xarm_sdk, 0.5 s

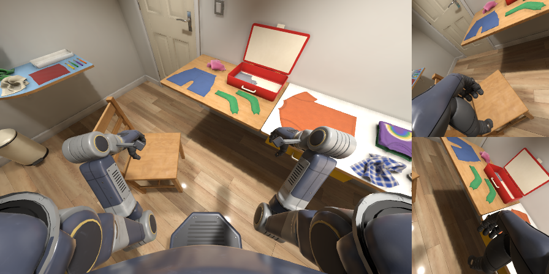R 401 -287 943, 0 0 -100, 100 1 0, 51, tips 15 14 125, 21 80 126, 4 80 125, -13 81 121, -27 83 109. L 389 268 940, 0 0 -100, -100 -2 0, 52, tips 15 -13 124, 21 -80 125, 4 -81 125, -12 -81 122, -27 -83 109. Base. Head 0 54. Camera 104 -3 1430, 58 0 -81, 0 -100 0
right.set_servo_cartesian([400.9, -287.5, 942.9, -179.9, 0.2, 90.7])
right.set_gripper_position(455)
right.move_thumb(15.3, 13.9, 124.6)
right.move_index(20.8, 80.3, 125.8)
right.move_middle(3.9, 80.3, 125.3)
right.move_ring(-12.7, 80.9, 121.4)
right.move_little(-27.3, 82.6, 109.2)
left.set_servo_cartesian([389.4, 268.2, 940.4, 180.0, 0.0, -89.0])
left.set_gripper_position(460)
left.move_thumb(15.1, -13.2, 124.1)
left.move_index(21.2, -79.9, 125.4)
left.move_middle(4.2, -80.6, 125.0)
left.move_ring(-12.3, -80.6, 121.7)
left.move_little(-27.3, -83.1, 108.8)
base.move(0.0, 0.0, 0.0)
head.move(0.0, 54.4)

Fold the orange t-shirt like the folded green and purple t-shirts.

right.set_servo_cartesian([401.2, -286.8, 943.0, -179.9, 0.4, 90.7])
right.set_gripper_position(458)
right.move_thumb(15.4, 13.6, 124.6)
right.move_index(20.8, 80.5, 125.8)
right.move_middle(3.9, 80.0, 125.6)
right.move_ring(-12.7, 80.5, 121.4)
right.move_little(-27.4, 82.6, 109.2)
left.set_servo_cartesian([389.7, 268.9, 940.0, 180.0, -0.1, -88.9])
left.set_gripper_position(463)
left.move_thumb(15.3, -12.8, 124.0)
left.move_index(21.1, -80.0, 125.4)
left.move_middle(4.2, -80.4, 124.9)
left.move_ring(-12.3, -80.4, 121.7)
base.move(-15.1, -25.8, -5.3)
head.move(0.2, 54.4)
